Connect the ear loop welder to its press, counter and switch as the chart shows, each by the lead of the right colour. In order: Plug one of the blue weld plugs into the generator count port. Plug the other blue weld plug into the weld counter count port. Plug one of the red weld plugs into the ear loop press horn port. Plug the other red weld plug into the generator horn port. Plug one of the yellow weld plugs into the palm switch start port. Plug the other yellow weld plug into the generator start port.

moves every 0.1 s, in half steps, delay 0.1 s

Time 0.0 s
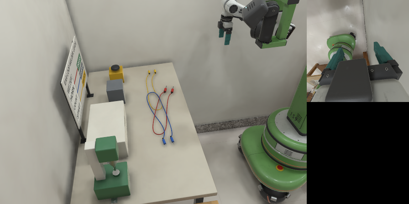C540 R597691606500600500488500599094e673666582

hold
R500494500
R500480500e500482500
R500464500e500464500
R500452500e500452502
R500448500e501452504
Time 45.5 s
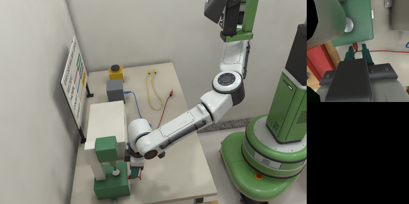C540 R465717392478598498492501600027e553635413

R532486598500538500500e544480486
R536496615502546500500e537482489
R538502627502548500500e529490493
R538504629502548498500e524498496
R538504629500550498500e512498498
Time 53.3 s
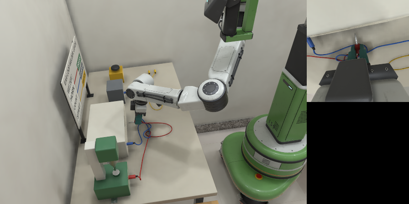C540 R464723467478598497488501599014e542648422

R492498499
R487498498
R486500499
R486500499
R487500498
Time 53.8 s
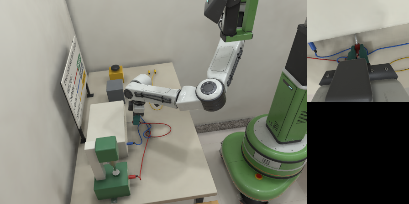C540 R461723467479598497488501599014e541648422

R490498500
R492498499
hold
hold
hold
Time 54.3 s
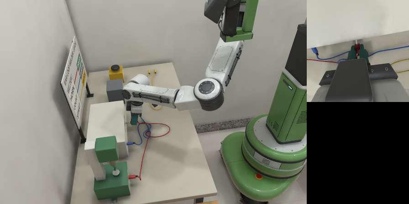C540 R459723466478598497488501599014e539648423

R494500499
R486500499
R482498499
R481500497
R479500498500500502500
R479500498e487494505
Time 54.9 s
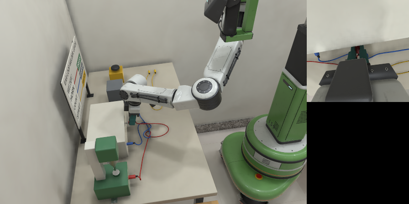C540 R457723466479598497488501599014e537648424

R475500496
R475500496
R481500497
hold
R491500498
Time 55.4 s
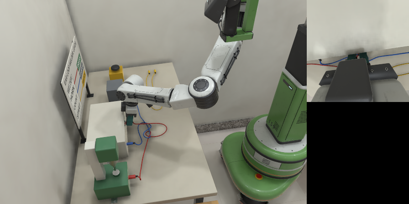C540 R454723466480598497488500599014e534648425

R496500499
R500500500
R502500500
hold
hold
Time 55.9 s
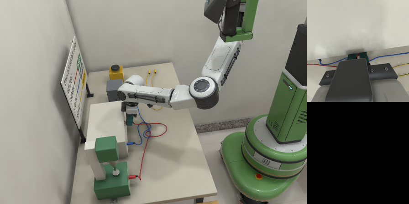C540 R454723466478598497488500599014e535648425

hold
hold
R502498500
hold
hold
hold
R500498500500500500510
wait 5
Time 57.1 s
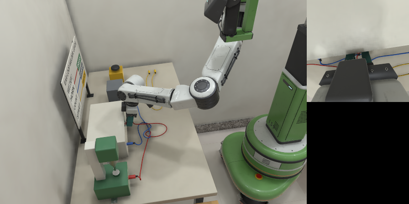C540 R454723466478597497488500599024e535648425

hold
hold
hold
R498500500
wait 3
R502490502500500500503
R505482503
R508472511500504500500
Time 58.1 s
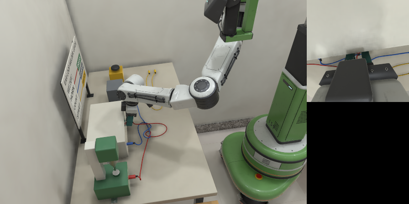C540 R453722466478597497488500599024e535648425

R513466526500510500500
R516468554500518498500
R519476582500528498500e472486511
R520490610500538498500e459492522
R521500626500544498500e449500534
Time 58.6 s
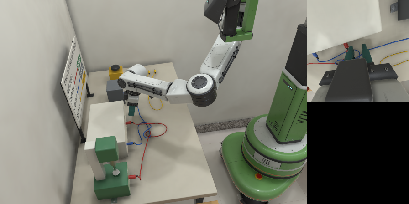C540 R457715479478598500504501600027e533644425

R521504636500548498500e441506545
R523504636500548498500e438506552
R523506636500546498500e436508561
R523506634502546498500e435506567
R523504634500548498500
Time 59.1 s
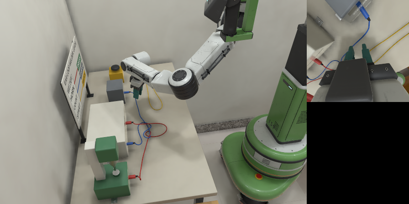C540 R463716514482598508545501589027e517645437

R523504634500548498500
R523504636500548498500e439506591
R522506632500548500500e444502596
R522504632500548500500e450502603
R523504634500546498500e455502608
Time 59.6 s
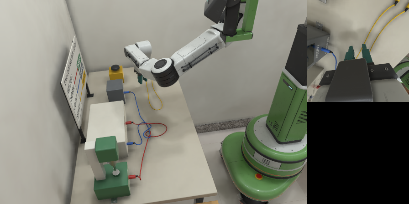C540 R469718549488598514578501562027e501647460

R523504634500546498500e461502617
R524504630500546500500e470500615
R522504618500542500500e481502607
R519504602500536500500e489500594
R511502573500526500500e494498568
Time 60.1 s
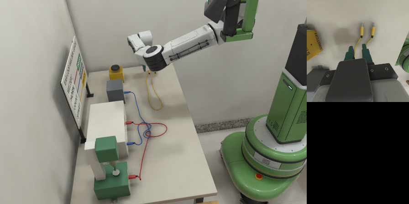C540 R475719582496599516596500526027e492647490

R508500545500518500500
R504500522
hold
hold
hold
hold
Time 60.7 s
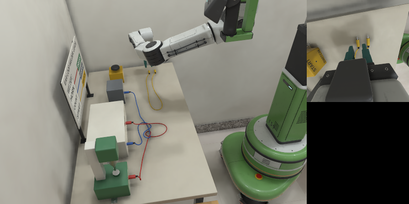C540 R476719591498599516599500516027e491647501

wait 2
R500512500500502500500
R500526500500504500500
R500544500500506500500
R500554498500506502500
R500548498500506500500
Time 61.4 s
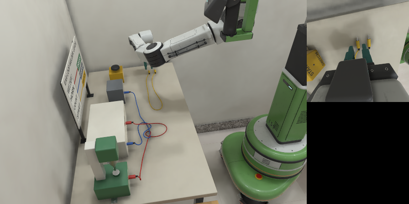C540 R476724591498599516599499513027e493649502

R500532500
R500518500
R500510500
R500504500
hold
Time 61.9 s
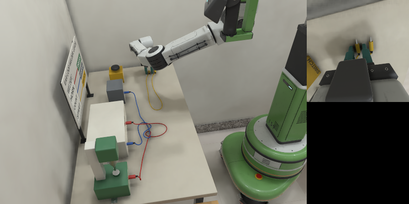C540 R476733590499599516599499511027e494654503

R500502500500500500473
hold
hold
hold
hold
hold
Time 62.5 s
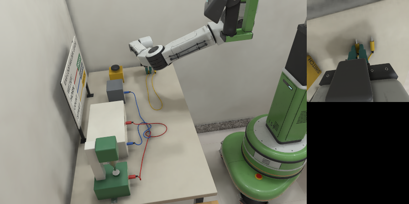C540 R476733590499599516599500511012e494654503

hold
hold
R502492500e495490497
R502480500
R498460500500496502500
R494450501500492500500
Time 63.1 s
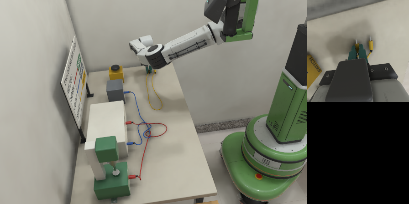C540 R476730590499599516599500511011e494652502

R484446501500478500500
R474452501500464500500
R464468501500446500500e493480505
R455482500500434500500e494484513
R449490499500426500500
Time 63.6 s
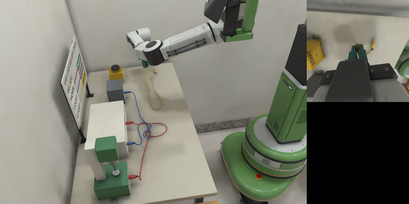C540 R470719590493599515591500542011e491647502

R447494500498422500500
R449494499498420500500
R449494499500422502500e498490533
R449494497500422502500
R449494497500422500500
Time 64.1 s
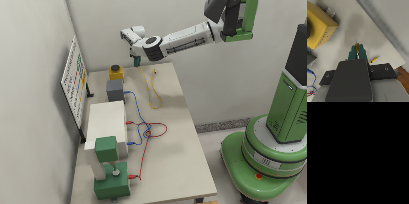C540 R456718590485599507543500591011e491645508

R455494498500430500500
R461494499500442500500
R473496499500458500500
R484498499498474502500
R492498499498488502500
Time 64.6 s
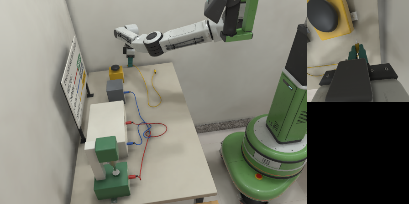C540 R446717590485599498491500600011e492644518

R498498500500496500500
hold
hold
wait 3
R501504486e497498482
R504508467e493502465
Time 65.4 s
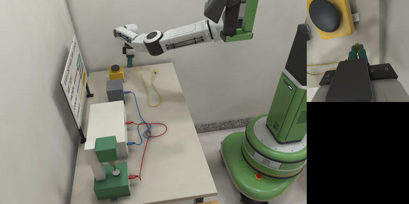C540 R446716590484599497488501599011e492643519

R505512450
R506518446
R501524459
R494526477
R488518492
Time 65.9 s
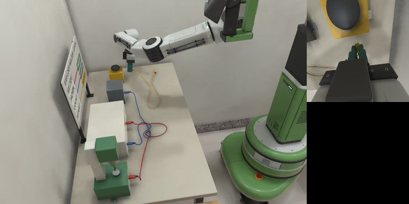C540 R447720579484599498488500599011e491646508

R483506495
R484500499
R486500499
R490500500
R490500500
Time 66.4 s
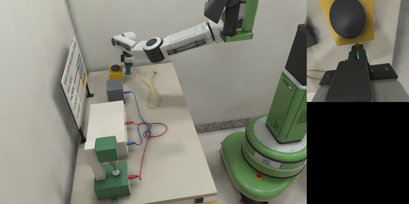C540 R443723578485599497488501599011e492647509

R492500499
hold
hold
R490500500
R484500499500500502500
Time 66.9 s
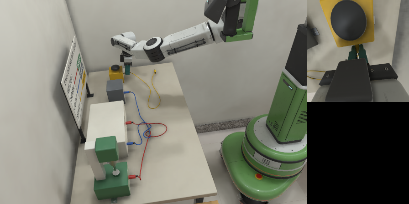C540 R442723578485599497488501599011e492647509

R479500498
R475500496
hold
R486500499
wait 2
R492500499
R498500500
